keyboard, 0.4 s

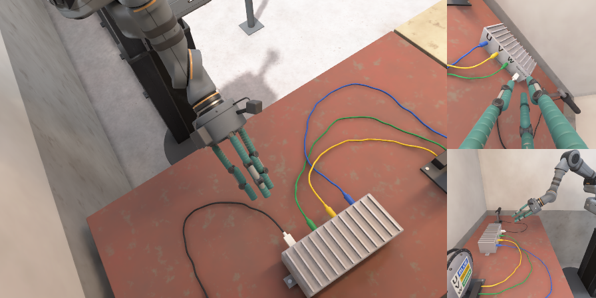R -24 635 238, 44 56 -70, 29 -83 -48, 34. Camera 789, -15 87 47, 99 16 0

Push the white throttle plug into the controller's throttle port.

> a1 r2 w1
